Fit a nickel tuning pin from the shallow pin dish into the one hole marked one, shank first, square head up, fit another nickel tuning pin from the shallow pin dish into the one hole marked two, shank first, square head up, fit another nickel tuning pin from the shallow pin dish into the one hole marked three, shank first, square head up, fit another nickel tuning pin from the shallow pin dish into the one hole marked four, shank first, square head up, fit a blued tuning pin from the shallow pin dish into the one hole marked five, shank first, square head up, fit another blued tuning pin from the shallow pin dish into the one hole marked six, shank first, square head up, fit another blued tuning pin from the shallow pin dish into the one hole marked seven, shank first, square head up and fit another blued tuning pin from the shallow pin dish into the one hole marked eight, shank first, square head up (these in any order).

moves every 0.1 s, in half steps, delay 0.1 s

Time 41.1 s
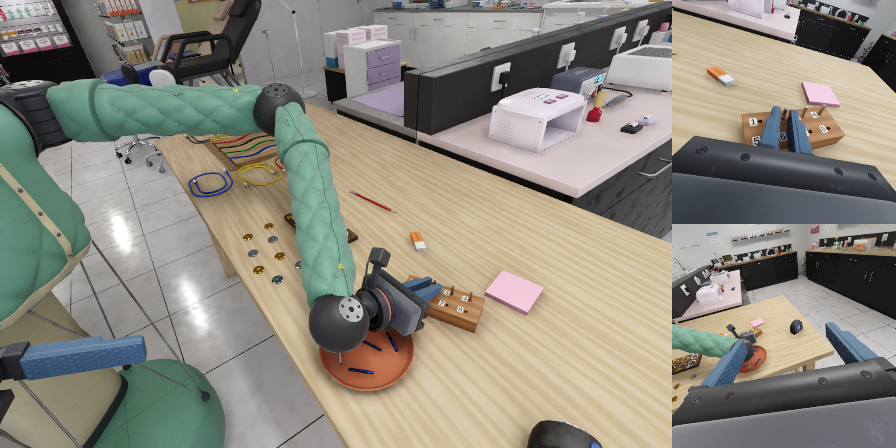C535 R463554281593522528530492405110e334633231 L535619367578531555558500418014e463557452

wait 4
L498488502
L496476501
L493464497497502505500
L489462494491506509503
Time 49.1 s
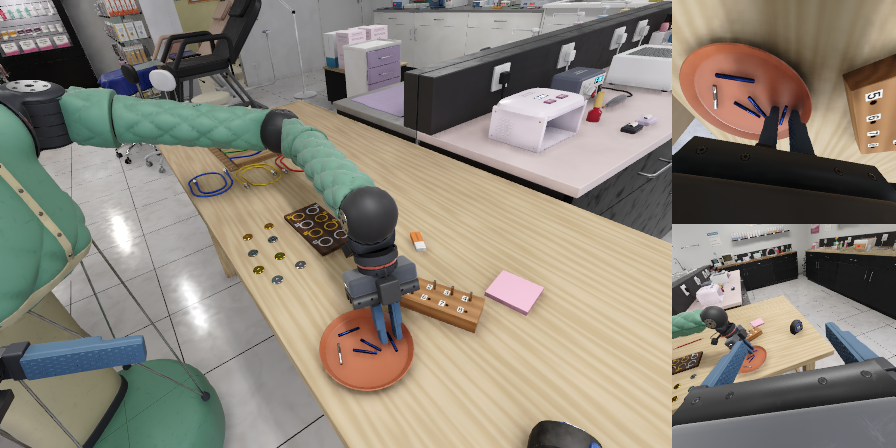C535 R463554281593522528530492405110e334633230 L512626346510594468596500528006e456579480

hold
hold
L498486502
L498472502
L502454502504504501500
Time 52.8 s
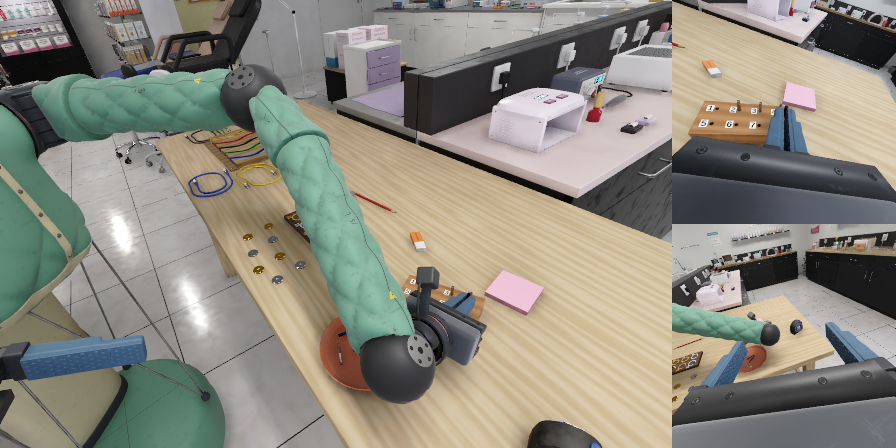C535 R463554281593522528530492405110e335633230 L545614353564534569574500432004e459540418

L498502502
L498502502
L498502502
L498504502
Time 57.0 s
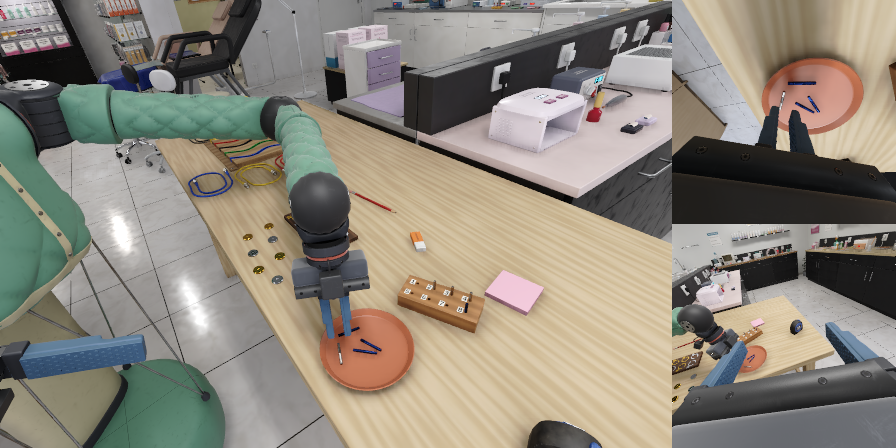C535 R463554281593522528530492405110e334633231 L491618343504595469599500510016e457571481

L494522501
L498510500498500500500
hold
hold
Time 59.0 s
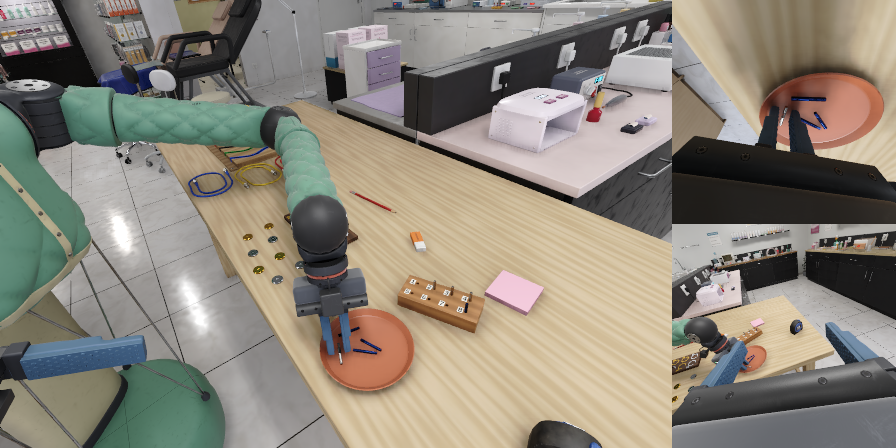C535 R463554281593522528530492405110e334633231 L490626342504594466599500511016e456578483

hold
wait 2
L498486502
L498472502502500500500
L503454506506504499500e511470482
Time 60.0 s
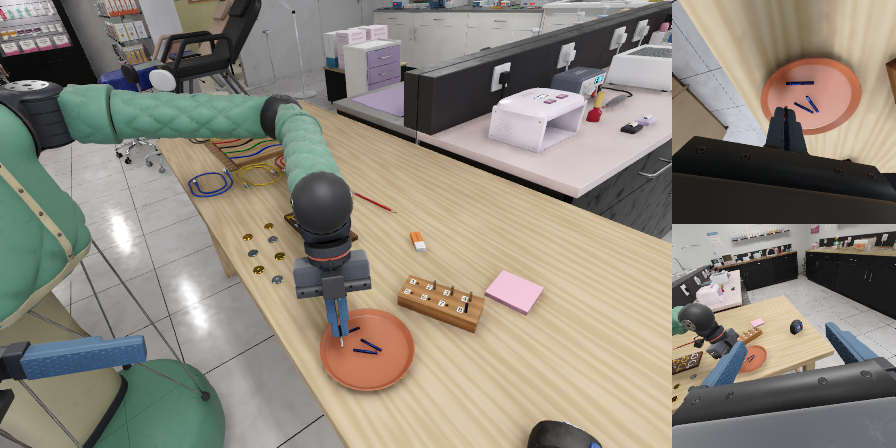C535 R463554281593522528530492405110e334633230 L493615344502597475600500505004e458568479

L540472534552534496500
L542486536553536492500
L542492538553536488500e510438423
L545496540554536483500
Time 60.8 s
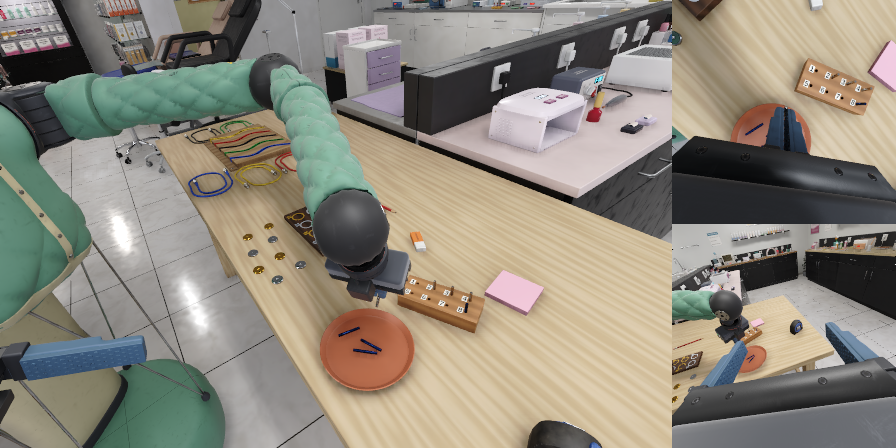C535 R463554281593522528530492405110e335633230 L510609358520588542590500456004e463540455

L544498538544538469500
L546496537543538465500
L544498536541536463500
L539498532535534464500
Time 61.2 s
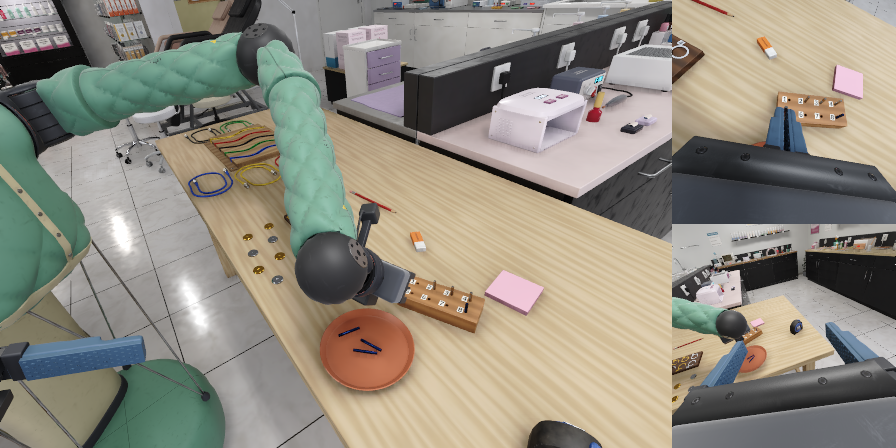C535 R463554281593522528530492405110e334633230 L520609365551564558575500434004e462527448

L531500528528528469500e500502486
L521510521519520477500e502518490
L514518514510514484500
L505516505
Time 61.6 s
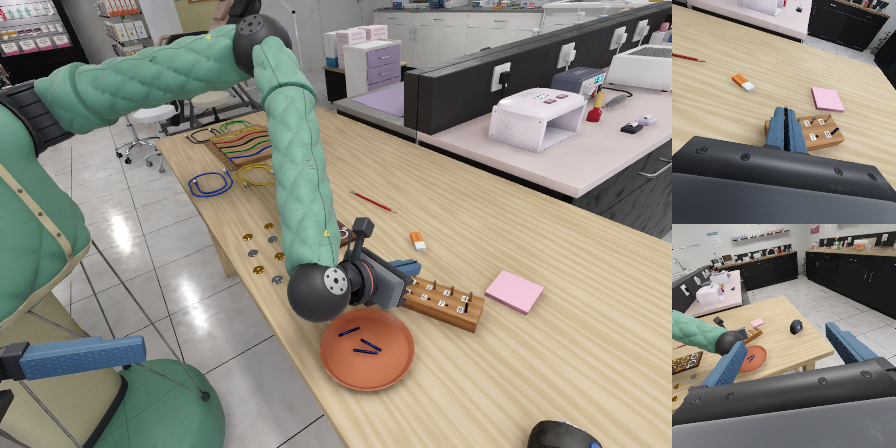C535 R463554281593522528530492405110e334633230 L527610371574538556560501420004e461524446

L498514502502502498500
hold
L498500502
hold
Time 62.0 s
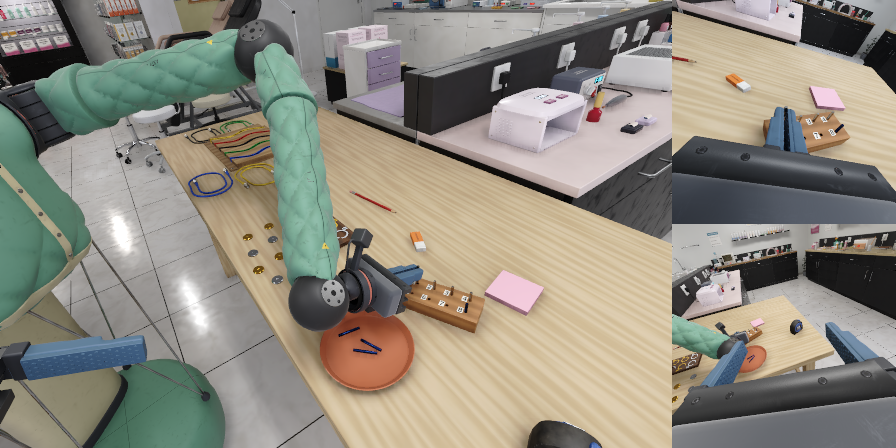C535 R463554281593522528530492405110e334633230 L528613371577534554558500418004e461526446

hold
hold
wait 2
L498500502
L496502503
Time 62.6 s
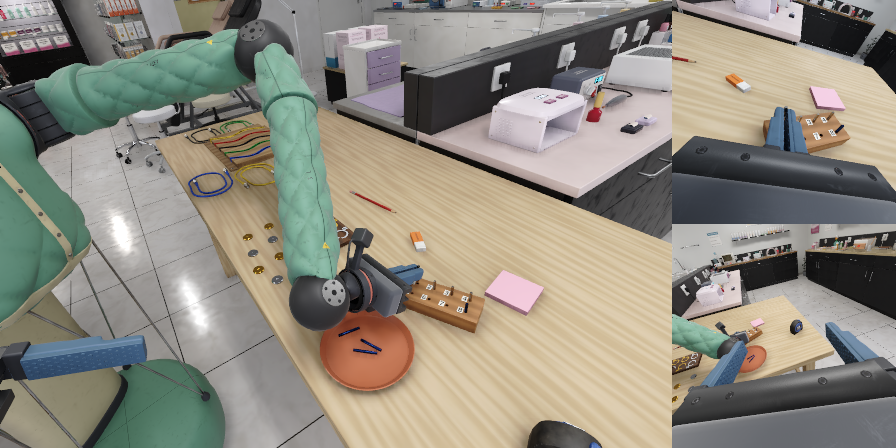C535 R463554281593522528530492405110e334633230 L528613371577534554558500418004e461526446

L496504503
L498502502
L498502502
L498502502
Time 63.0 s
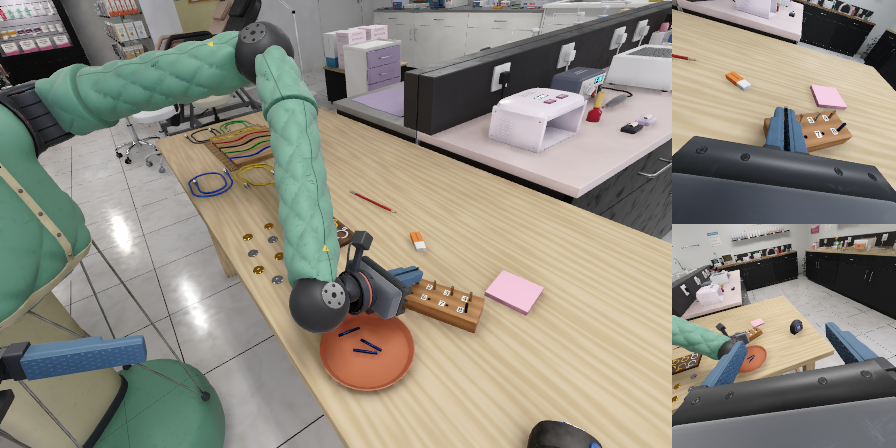C535 R463554281593522528530492405110e334633230 L528615371577534554558500418004e461527446

L498504502
L498506502
L498506502
L498506502
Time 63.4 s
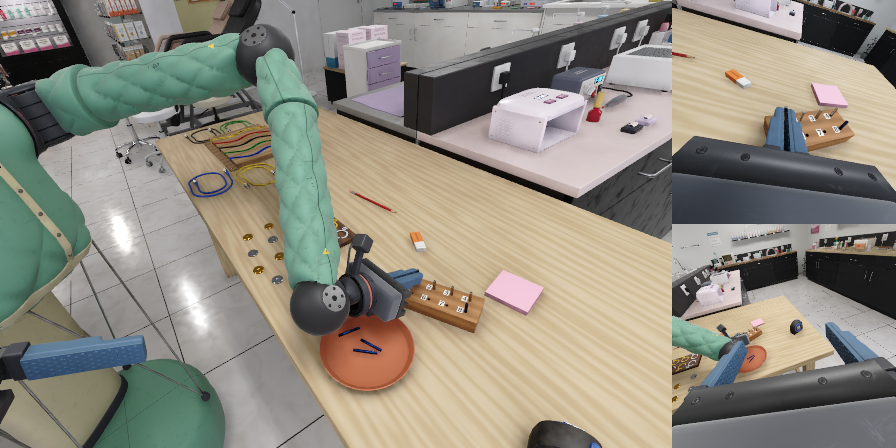C535 R463554281593522528530492405110e334633230 L528616371577534554558500418004e462528445

L498506502
L498504502
L498504502
L498504502
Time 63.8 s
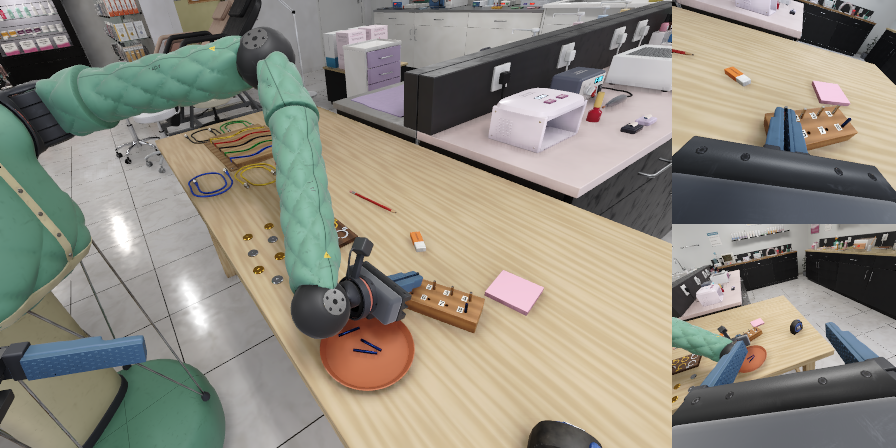C535 R463554281593522528530492405110e334633230 L528618371577534554558500418004e462529445

L498502502
L498500502
hold
hold
hold
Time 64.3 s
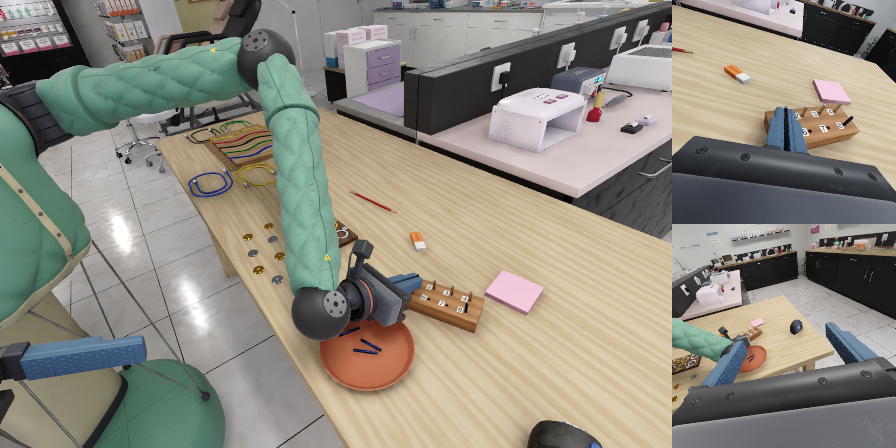C535 R463554281593522528530492405110e334633230 L528619371577534554558500418004e462530445

L498496502500500500510
L498496502500500500509
hold
hold
hold
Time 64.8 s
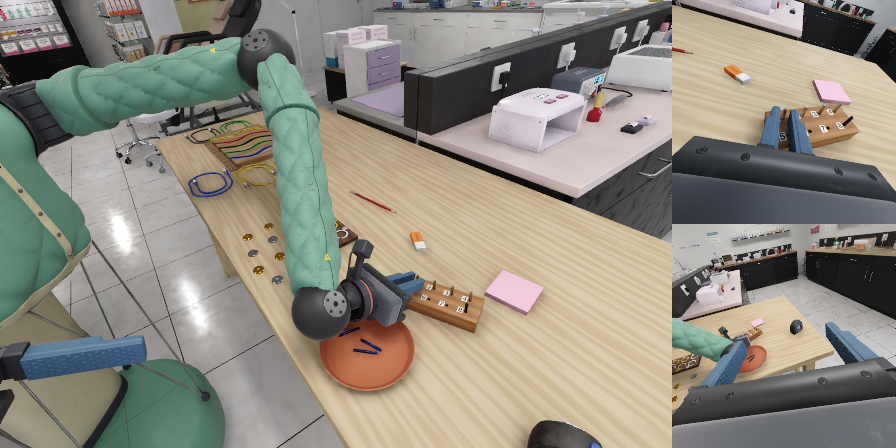C535 R463554281593522528530492405110e334633230 L528619371577534554558500418013e462530445

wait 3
L498486502
L496476503
L496464501496494501500
L494462499495486505500
L489468496491474509500
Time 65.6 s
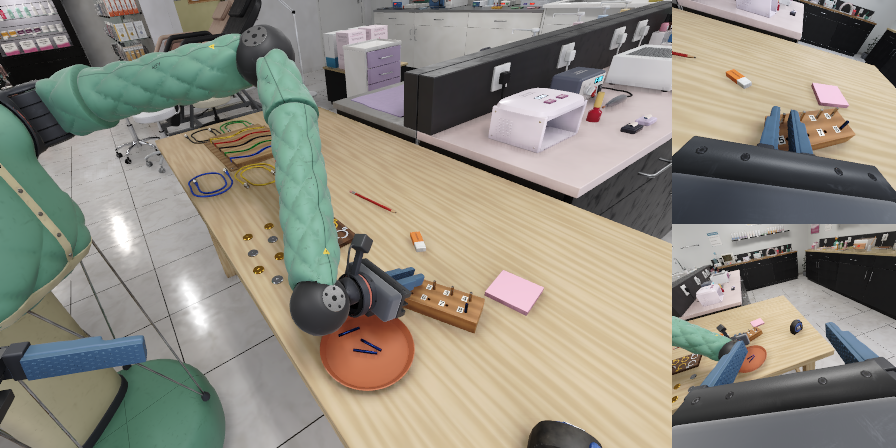C535 R463554281593522528530492405110e334633230 L528615371576535555559500419013e462528446

L483482493486464514500e502528471
L476492492480454517500e502534461
L474496490476446518500e498516448
L474498488474444516500e492492438
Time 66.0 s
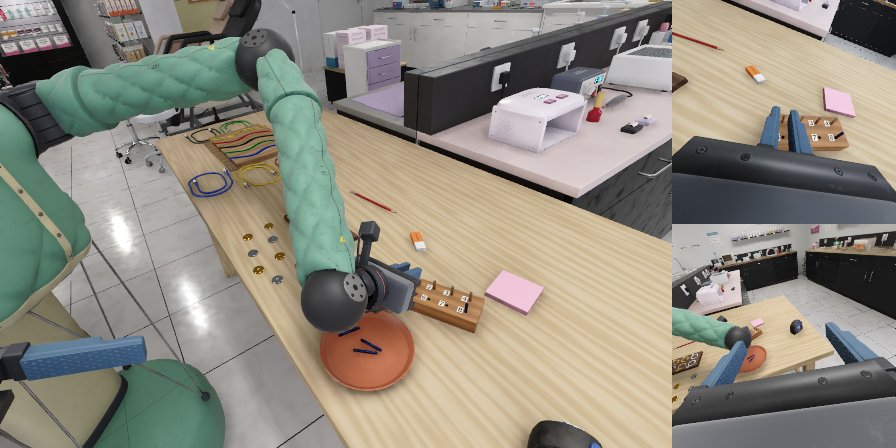C535 R463554281593522528530492405110e335633230 L525611370557547568577499436013e462530443

L474494486472444515500e491480441
L472496488471444511500e494498462
L474496490469444509500e498506476
L474500490468444505500e501516492
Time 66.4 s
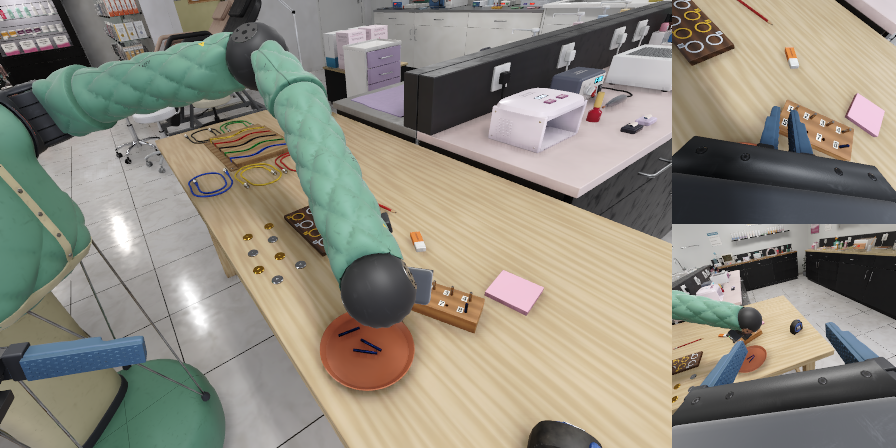C535 R463554281593522528530492405110e334633230 L520611366521565573596499473013e460526435

L476496488470444503500e505530503
L474498488469444499500e507540521
L474498490469444497500e507536533
L474498490469444493500e506528541
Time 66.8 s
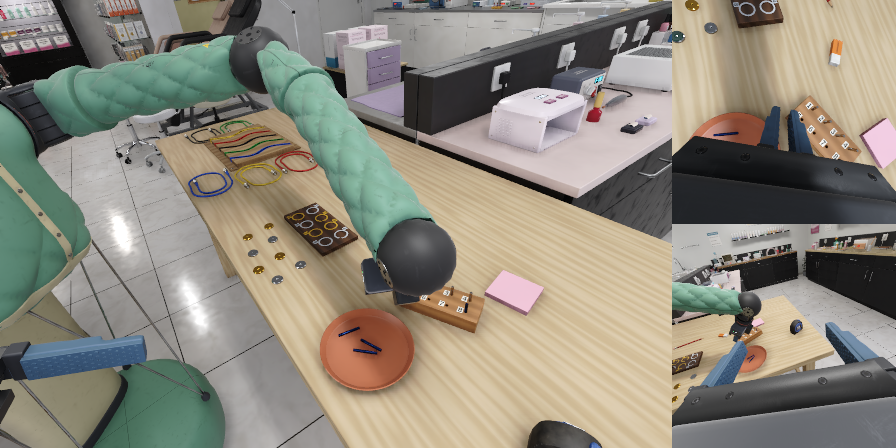C535 R463554281593522528530492405110e334633230 L515611363493580559599499513013e461528439

L474496490470444490500e505522546
L474496488472444486500
L474498488473444484500
L474500488475444482500
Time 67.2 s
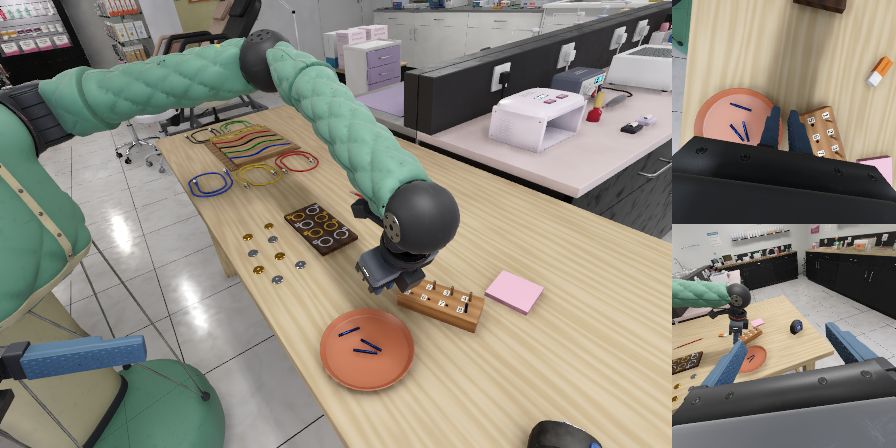C535 R463554281593522528530492405110e334633230 L510611360480592535586499551013e462531451

L476500488477444479500e500526555
L476498488478444477500
L476496488482444475500
L474496488485444472500
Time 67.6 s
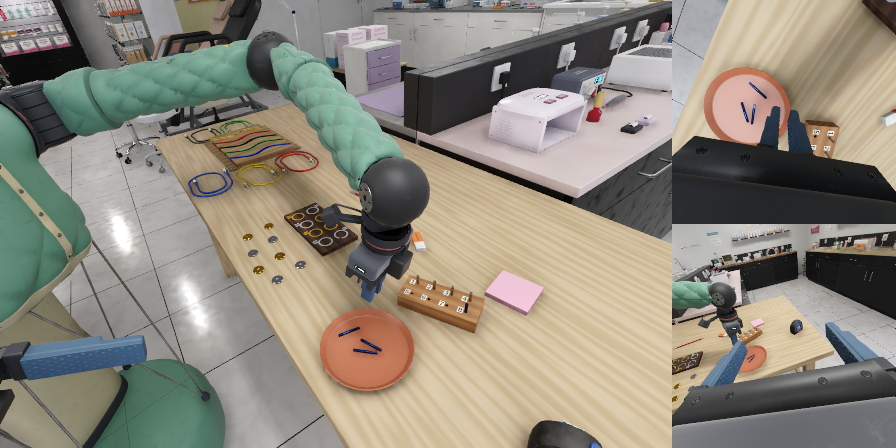C535 R463554281593522528530492405110e334633230 L504611357487599509553499585013e461533468

L474496488487444472500
L476496488489444471500e496480513
L476498488493444471500
L476500488497444468500
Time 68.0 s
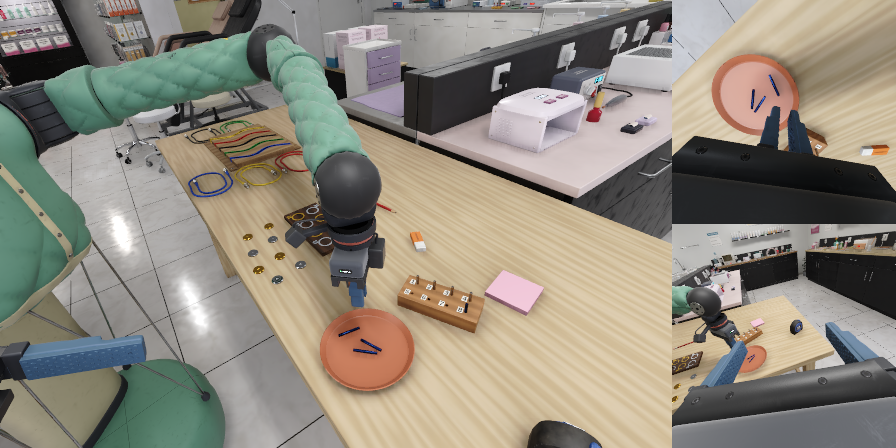C535 R463554281593522528530492405110e334633230 L500611354504600500520499598013e460529473

L474506488499444470500
L476518490502448471500
L480528491504456475500e505496444
L487536496503470483500e506508448
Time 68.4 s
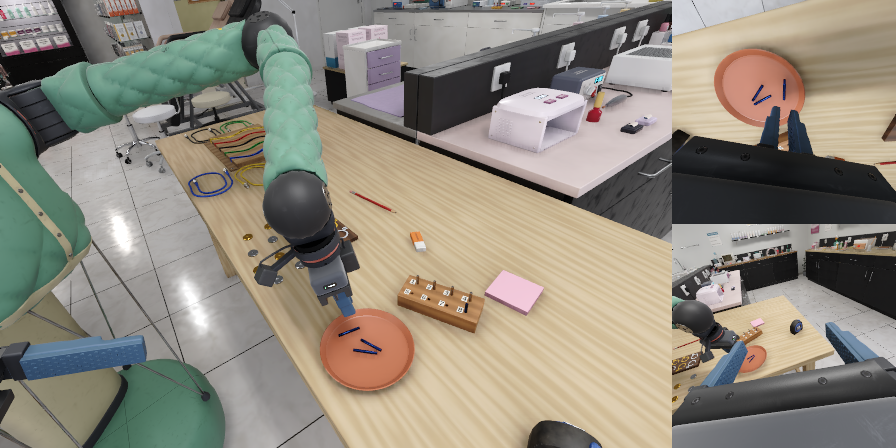C535 R463554281593522528530492405110e334633230 L495613352525597506480499598013e460524468

L490538498502480490500e506520463
L494532501e506528475
L496522503e505524481
L499508504e502512490
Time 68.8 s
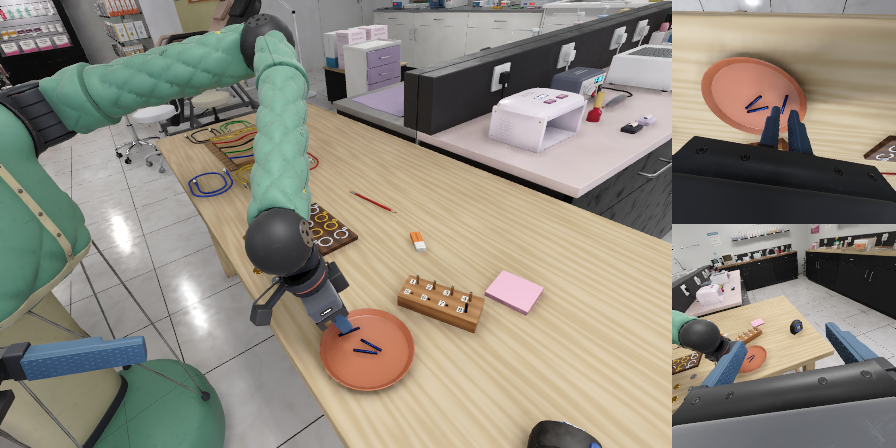C535 R463554281593522528530492405110e335633230 L493621350532594512465500594013e461525462

Le502512490
hold
hold
L498498502
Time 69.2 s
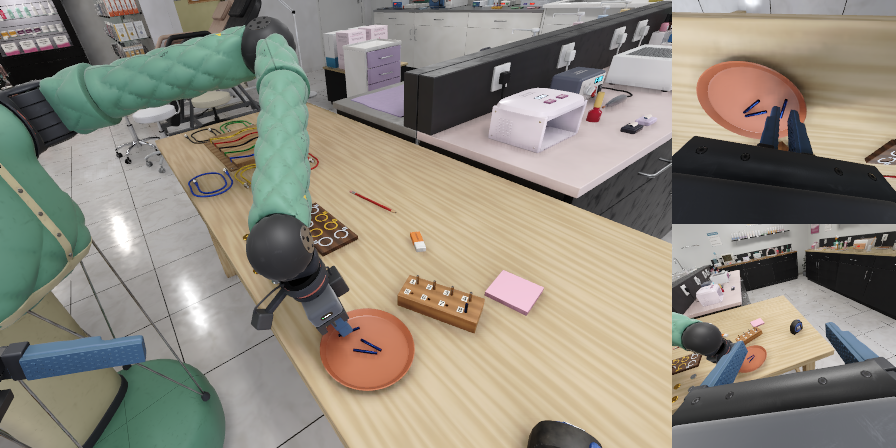C535 R463554281593522528530492405110e334633230 L493623351532594512465500594013e461526462

hold
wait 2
L498498500
L498502500
L498506500
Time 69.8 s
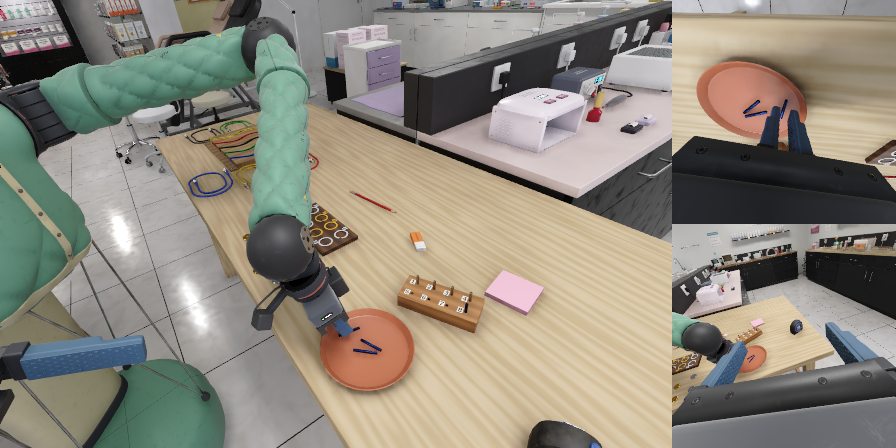C535 R463554281593522528530492405110e334633230 L493623350531594512465500594013e461526462

L498508502
L498508502
L498508502
L498506500
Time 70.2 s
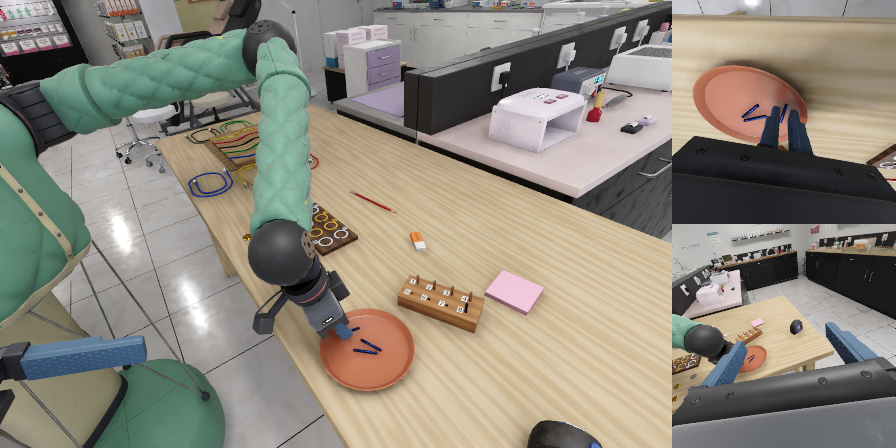C535 R463554281593522528530492405110e334633230 L493625350531594512465500594013e461528461

hold
L498500502
L498498502500498500487
hold
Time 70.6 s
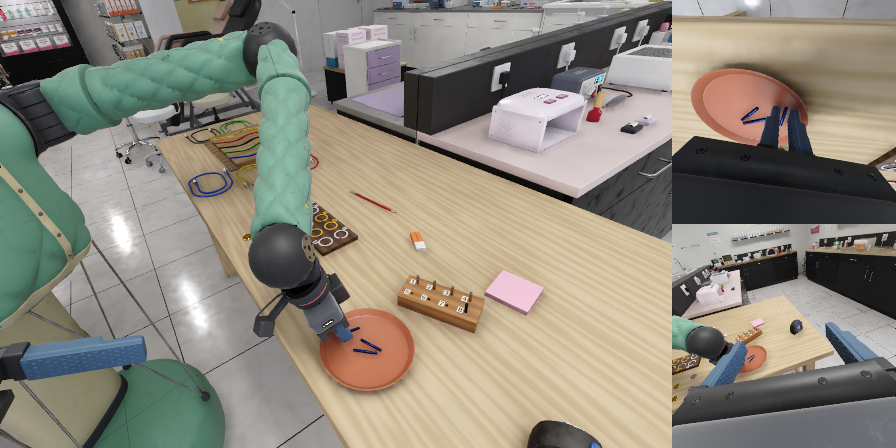C535 R463554281593522528530492405110e334633230 L493626350531594512465500594013e462528461

hold
hold
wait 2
L498486502
L500472502500502500500
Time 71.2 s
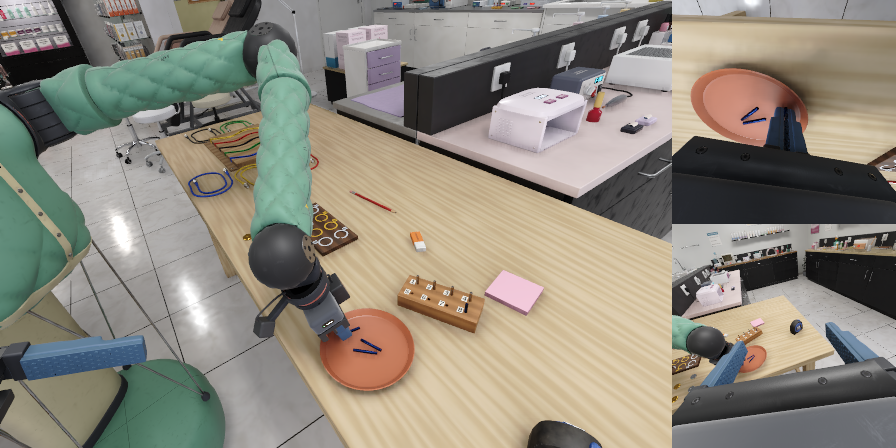C535 R463554281593522528530492405110e334633230 L493626350531594512464500593004e462529461

L502454502498506502500e497482507
L505444503497512507500e496480513
L511438504496524513500e496488525
L517444505495536521500e498502527
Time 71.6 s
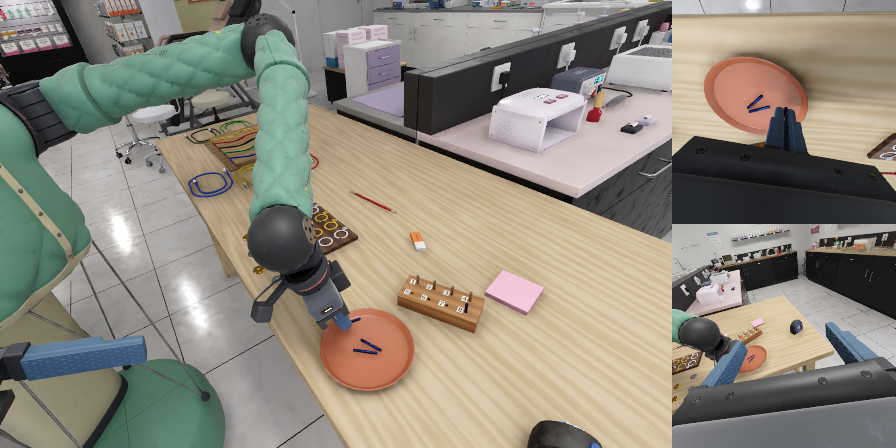C535 R463554281593522528530492405110e334633230 L494618350530595510469500595004e461524464

L525456506496548527500
L527474506498552529500
L527488506501556530500
L527494506503556530500
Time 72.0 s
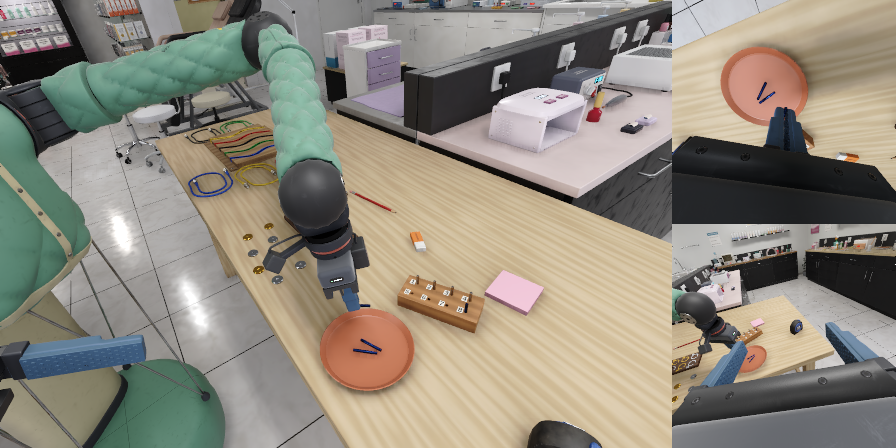C535 R463554281593522528530492405110e334633231 L499610351514599501500499600004e460525470

L527496506507558529500e509538464
L527496506511556529500e509528442
L527496506514556526500e509528430
L527498506516556526500e508526420
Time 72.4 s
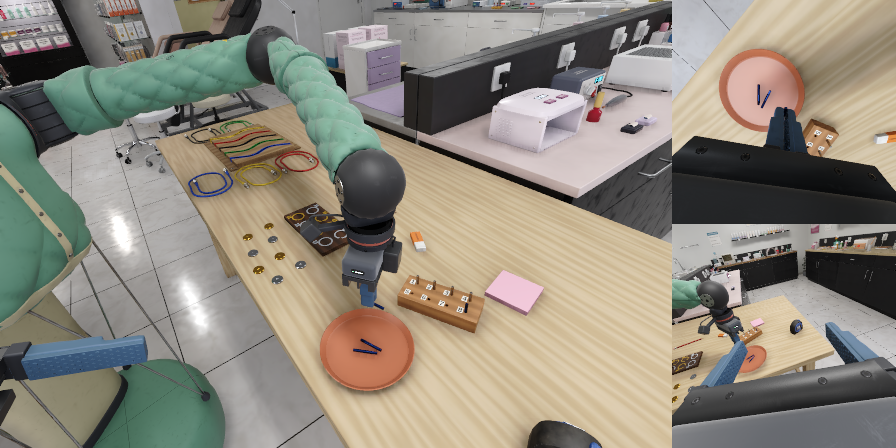C535 R463554281593522528530492405110e334633230 L505609352493600504540500591004e461531466

L527498506518556524500e504520412
L530496508522556523500e501518403
L528496508523556519500e498510399
L527496506525556516500
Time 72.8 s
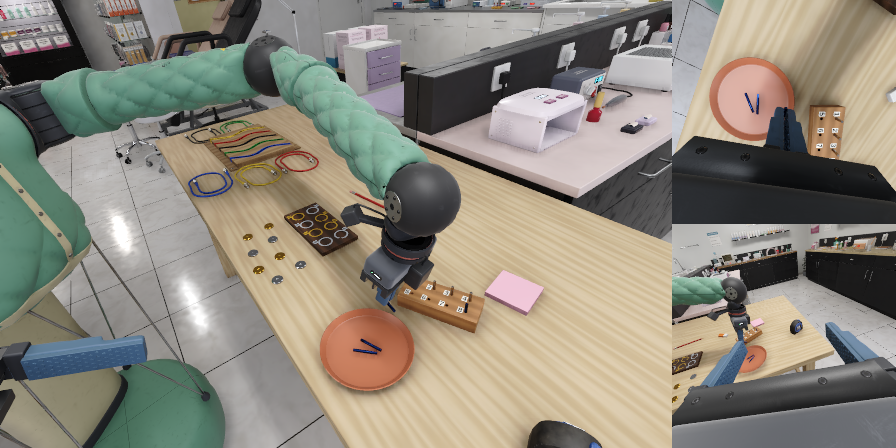C535 R463554281593522528530492405110e334633230 L511609353479595522574500568004e462534451

L528496508528558514500
L528496508530558510500e486492397
L530496508529556506500e482476398
L530494508531556503500e481484406
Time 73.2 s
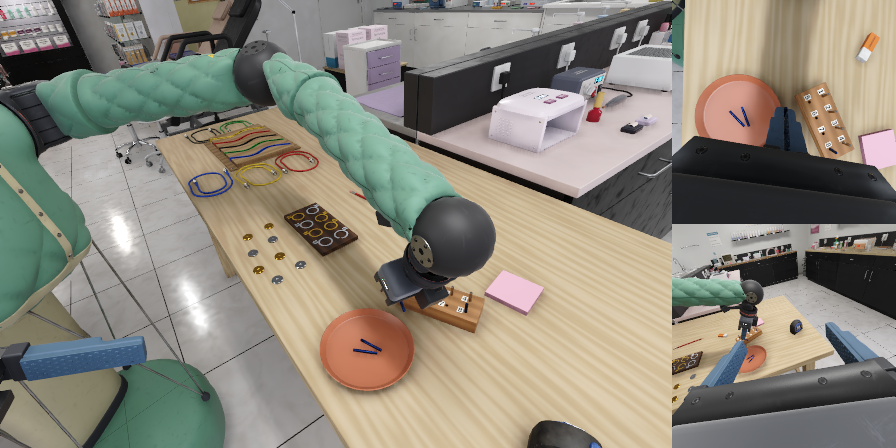C535 R463554281593522528530492405110e334633230 L518610354483586548595501532004e461532434

L530496508533558501500e482496422
L530496508532558497500e484496436
L530496508532558495500e484490448
L530496508529558491500e490494463
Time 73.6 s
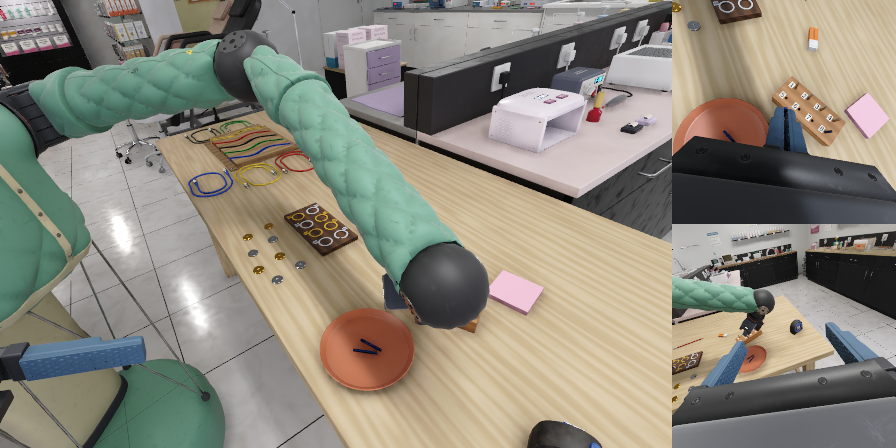C535 R463554281593522528530492405110e335633230 L524609355505573568600500492004e458527421

L531494507529558489500e494498477
L529496506528556485500
L529496506528556484500
L527496506525556482500
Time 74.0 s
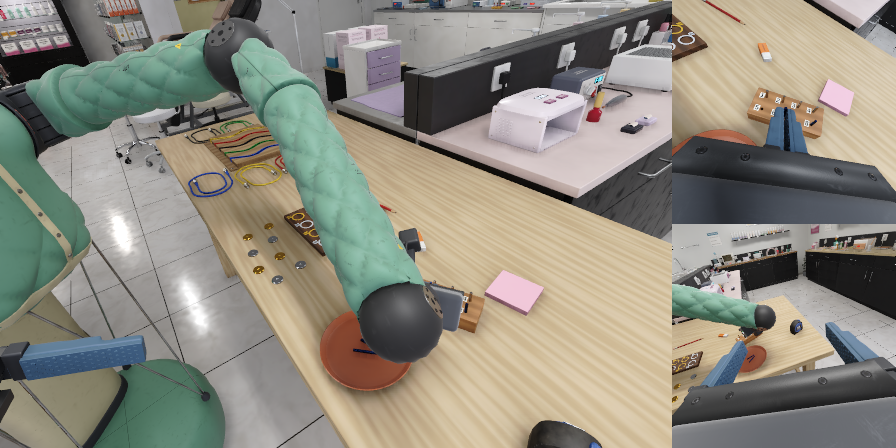C535 R463554281593522528530492405110e335633230 L531609356539556573588500453004e456522418

L525498506520550483500e504502514
L521500505516544483500e513526532
L515512506510532488500e515540528
L509516505507520491500e510540515
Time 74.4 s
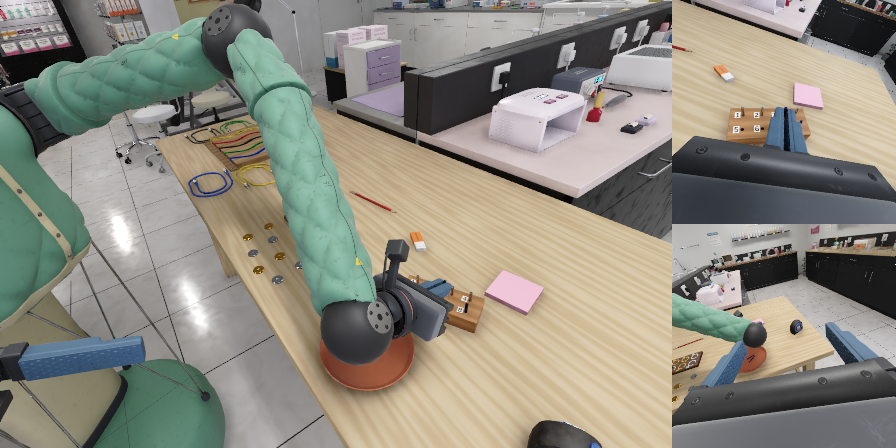C535 R463554281593522528530492405110e335633230 L536609356570538560565500424004e457519423

L502514502503510495500e509540505
L500510502e509542503
L498506502
hold
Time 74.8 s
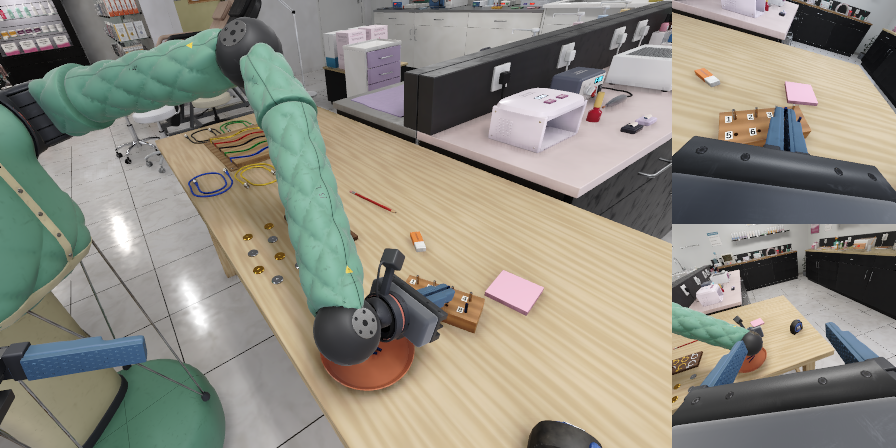C535 R463554281593522528530492405110e334633230 L538613357577534554558500418004e459524427

hold
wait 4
L498498502500500498500
L498502502
L498504502500500498500
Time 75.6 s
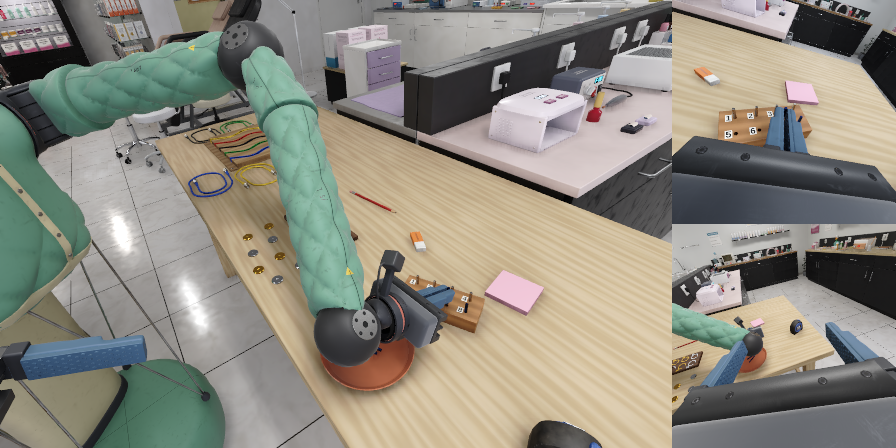C535 R463554281593522528530492405110e335633230 L538613357577533555558500418004e459525427

L498502502
L496502503
L496502503
L498504502
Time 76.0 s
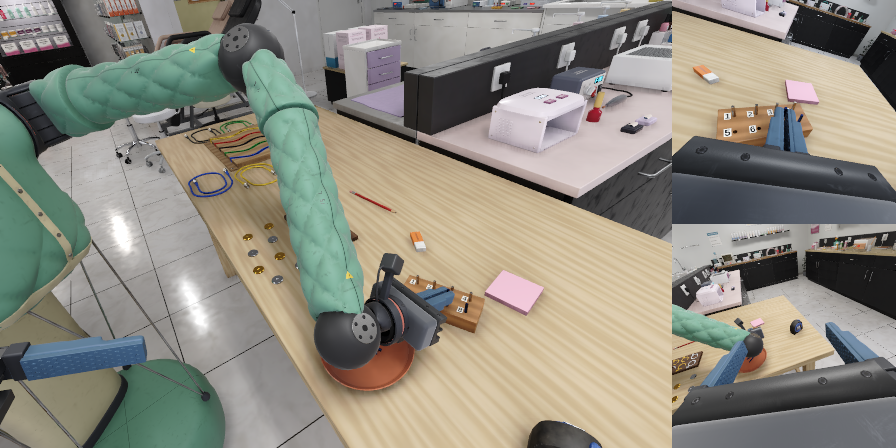C535 R463554281593522528530492405110e335633230 L538614357577533555558500418004e459526427

L498506502
L498506502
L498506502
L498506502
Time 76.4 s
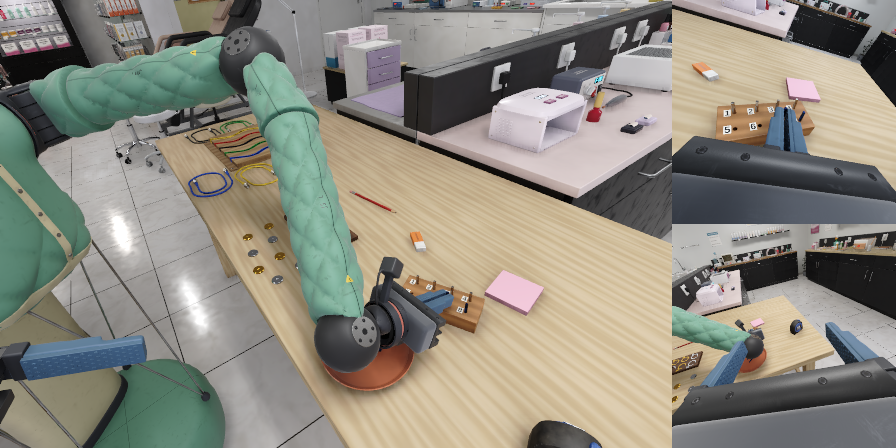C535 R463554281593522528530492405110e334633230 L538616357577533555558500418004e459527427

L498504502
L498504502
L498504502
L498504502
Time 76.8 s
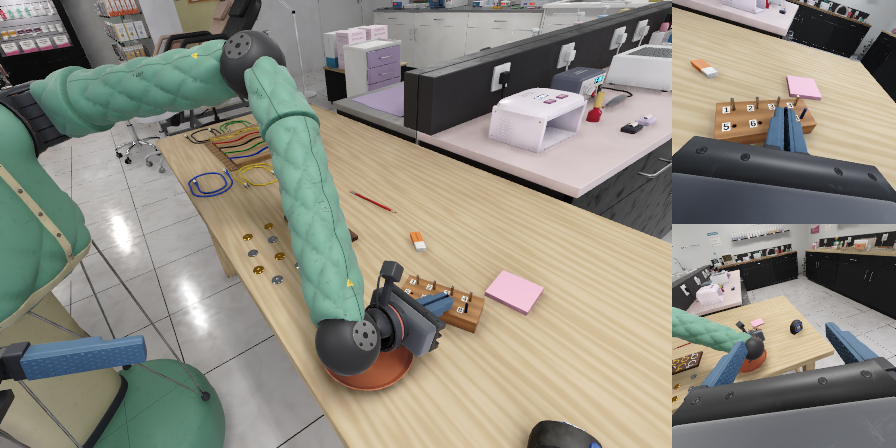C535 R463554281593522528530492405110e335633230 L538618357577533555558500418004e459528426

hold
hold
hold
L496496503500500500510
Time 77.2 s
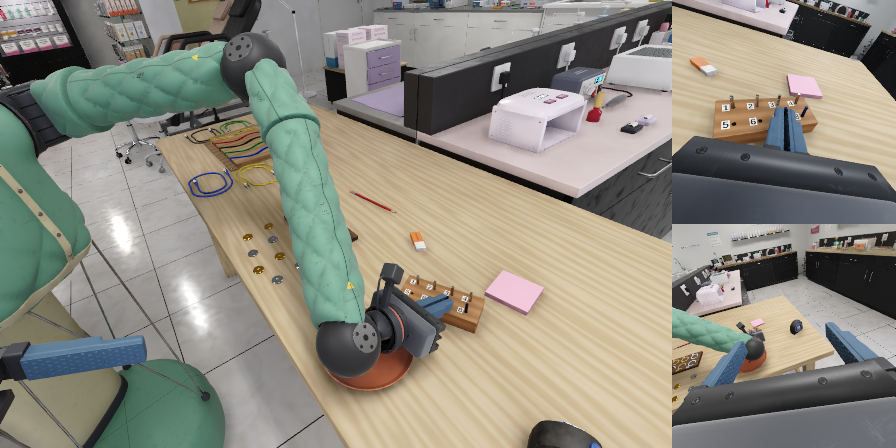C535 R463554281593522528530492405110e335633230 L538619357577533555558500418004e459529426

L496496503500500500509
hold
hold
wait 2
L498486502
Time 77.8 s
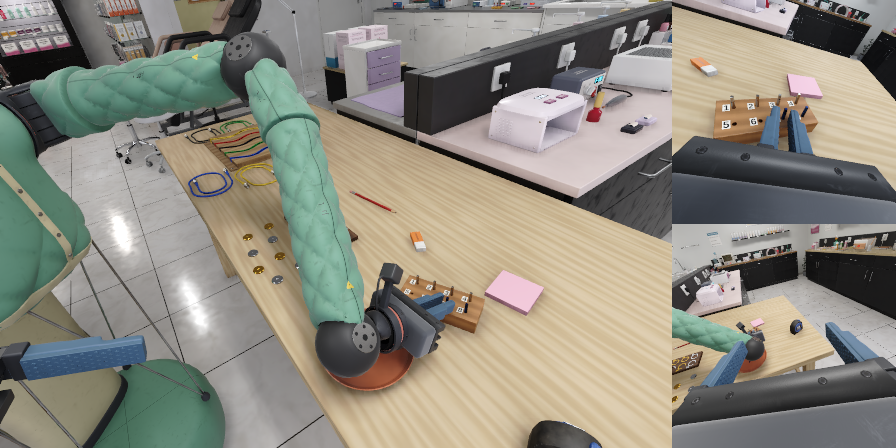C535 R463554281593522528530492405110e334633230 L538619357577533555558500418013e459529426

L498474502
L496464501496494503500
L490462500493488507500
L483470497488476514500e498510486
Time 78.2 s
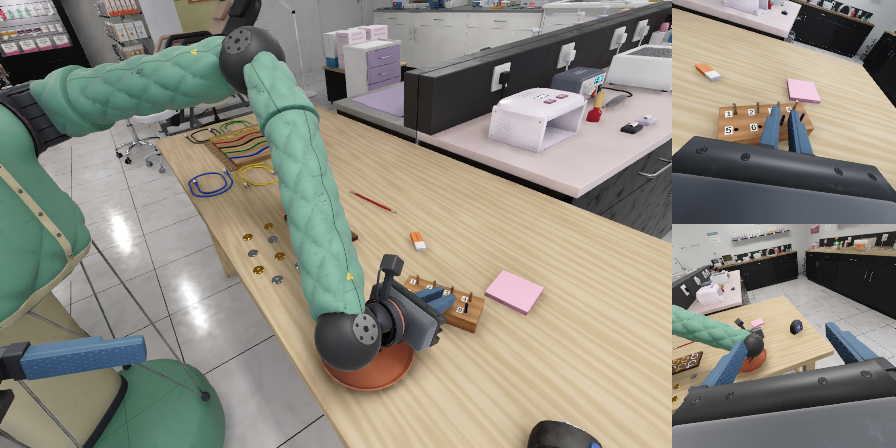C535 R463554281593522528530492405110e335633230 L537614357575535556560499420013e459527427

L477482497481466521500e500524486
L470492492474458526500e502538486
L467496493468452527500e504548487
L465498493463450524500e505550493
